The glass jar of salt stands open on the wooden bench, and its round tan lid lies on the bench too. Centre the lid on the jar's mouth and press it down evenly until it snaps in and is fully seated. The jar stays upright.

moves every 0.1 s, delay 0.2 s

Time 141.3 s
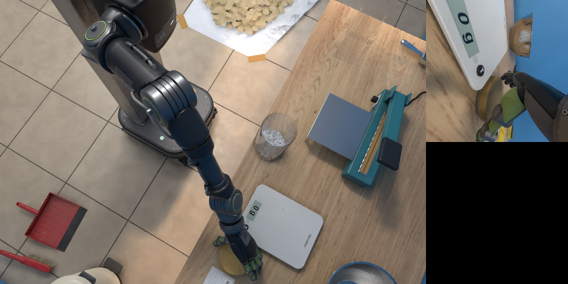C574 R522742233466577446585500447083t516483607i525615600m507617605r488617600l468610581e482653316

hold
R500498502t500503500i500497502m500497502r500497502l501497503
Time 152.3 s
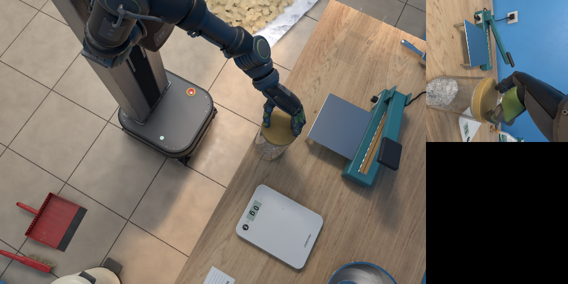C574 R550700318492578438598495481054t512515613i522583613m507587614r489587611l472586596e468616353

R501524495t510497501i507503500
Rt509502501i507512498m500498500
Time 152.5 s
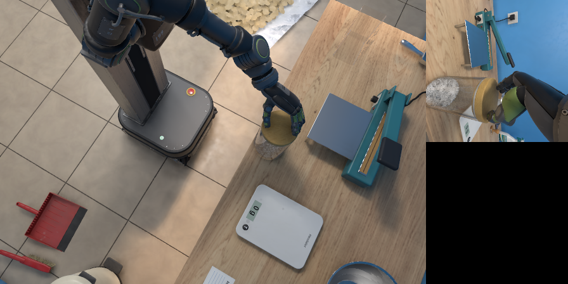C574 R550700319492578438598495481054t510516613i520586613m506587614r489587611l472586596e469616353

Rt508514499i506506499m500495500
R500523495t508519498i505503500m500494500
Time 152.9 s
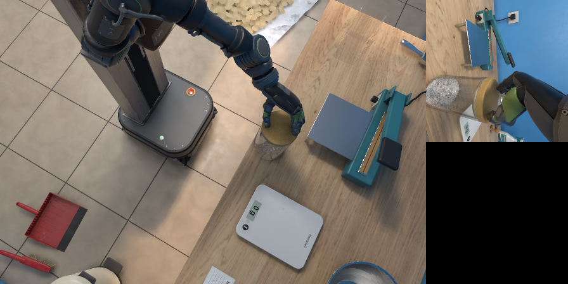C574 R550701319491577437598495481053t509517612i519586613m506586614r489587611l472586596e470616353

Rt510502501i506503500
R501520496t511499502i507504500m501501500
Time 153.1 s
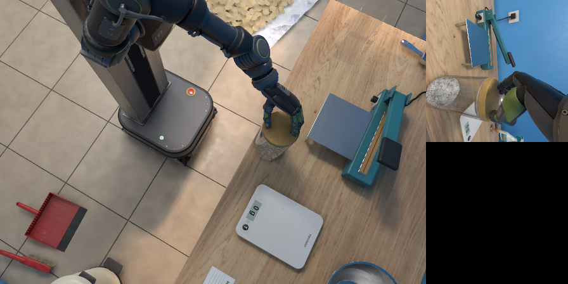C574 R550701319491577437598496480050t506520611i518589612m506583614r489587611l472586596e470617353

R500515496503499502500t511497502i507505500m501501500e502501502
R500507496502499501500
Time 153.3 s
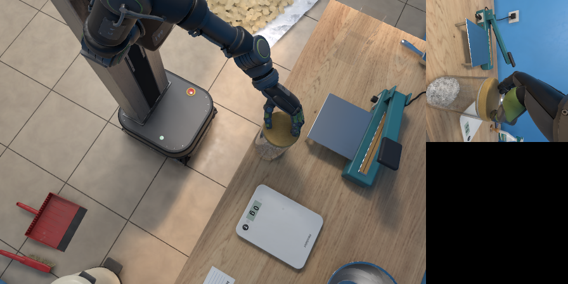C574 R550701319491577437598496480050t505521611i518590612m506584614r489587611l472586596e470617353

R501499497501500499500t510496502i506506499m501501500
R501491498500500498500t507497501i503505499
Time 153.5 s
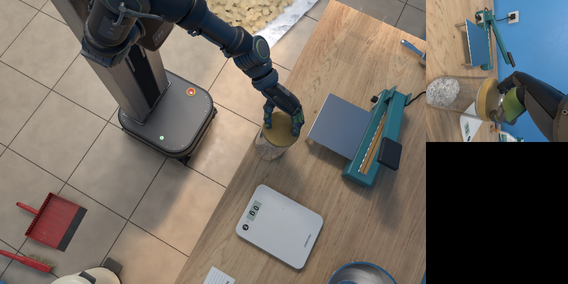C574 R550700319492578438598495481052t507519612i519590612m506585614r489587611l472586596e470616353

R501481500t505494500i502506498m500507499r500506499l500505498
R500473504t502482498i501511496m500518498r500515497l498514493e484494489
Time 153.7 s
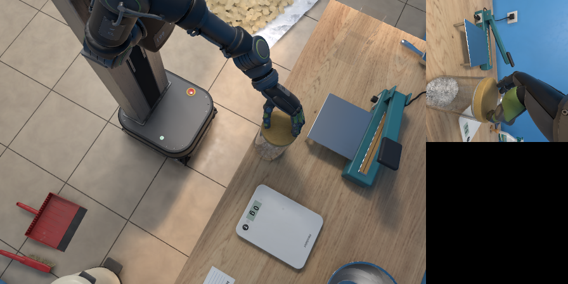C574 R550700318492578438598494481058t512515613i524594612m507585614r489587611l472586596e468616354

R500470508t501476496i501514494m500520497r500518496l498516491e483496480
R500471510i501511494m500519495r500516495e485499477
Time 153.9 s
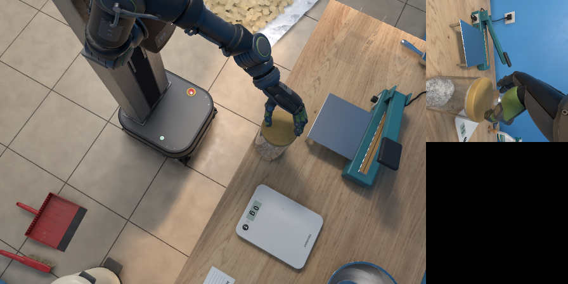C574 R550696318493578438598494481060t515515613i524595611m507587614r489588611l471587596e465614354

R501475511t501487496i500506496r500511495e489501480
R502481512e494502485
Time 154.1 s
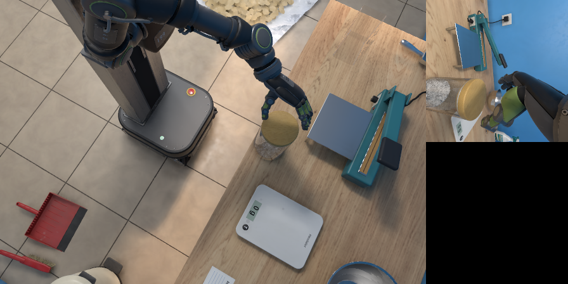C574 R550688320493578438598493481083t516497611i525606607m507603612r489602609l470599590e462614349

R502487510l499503498e498502490
R501492507t500499499e499501493
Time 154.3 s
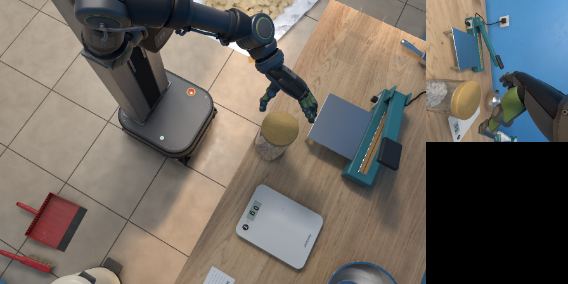C574 R550683322493578438598493481083t516491609i525609605m507610609r489609606l470601589e459614345

Rr500501500l499503498
Rl499503497
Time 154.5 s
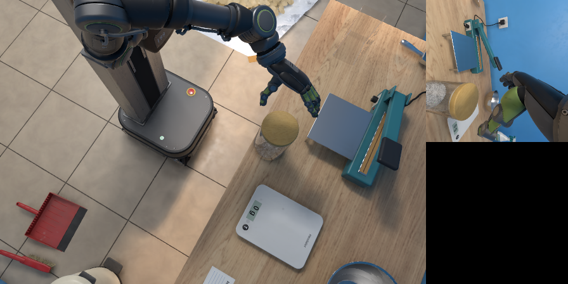C574 R551681324493578438598493481083t516489609i525609604m507611609r489610605l470601588e458614343

hold
hold
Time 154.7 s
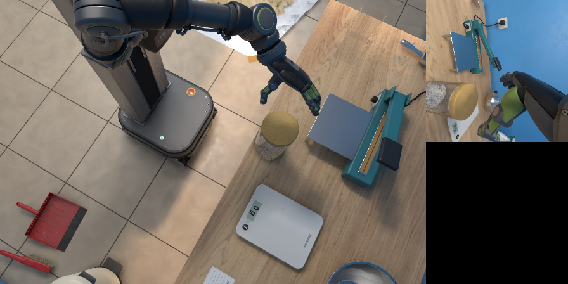C574 R551680324493578438598493481083t517489608i525609604m507611609r489611604l469604587e458614342

hold
Rl500503498
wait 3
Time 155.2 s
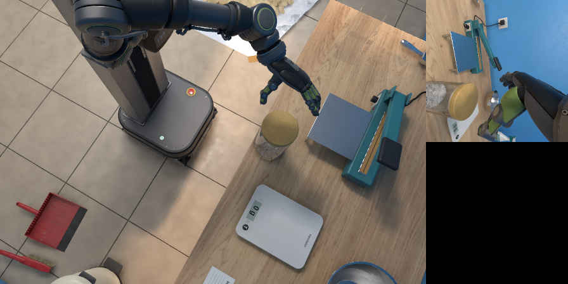C574 R551680324493578438598493481083t517489608i525609604m507611609r489611604l469604586e458614342

hold
hold
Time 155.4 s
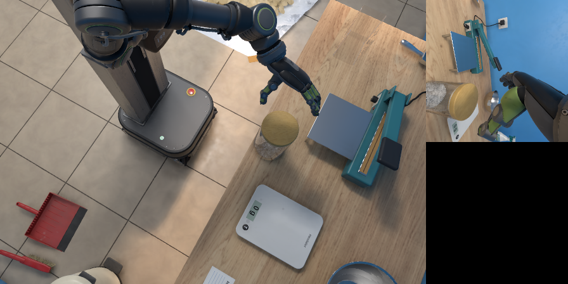C574 R551680324493578438598493481083t517489608i525609604m507611609r489611604l469606585e458614342

hold
hold
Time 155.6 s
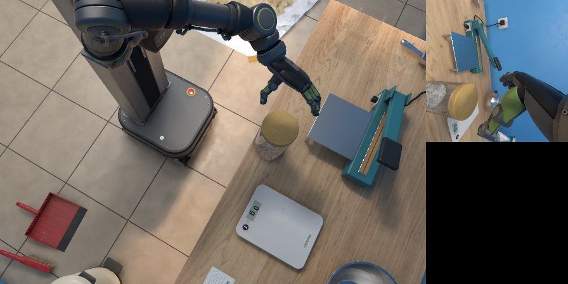C574 R551680324493578438598493481083t517489608i525609604m507611609r489611604l469606585e458614342

hold
hold
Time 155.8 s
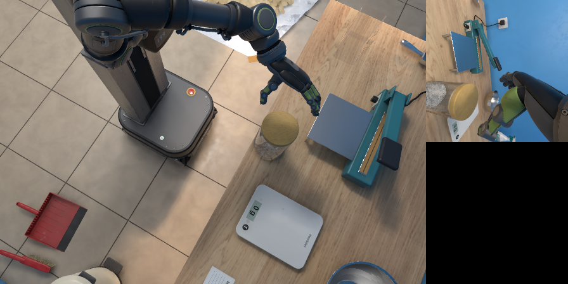C574 R551680324493578438598493481083t517489608i525609604m507611609r489611604l469606585e458614342

hold
hold
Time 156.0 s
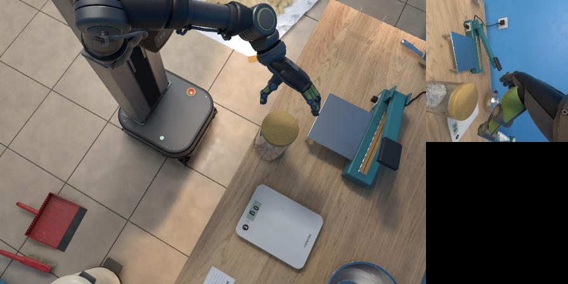C574 R551680324493578438598493481083t517489608i525609604m507611609r489611604l469606585e458614342

done
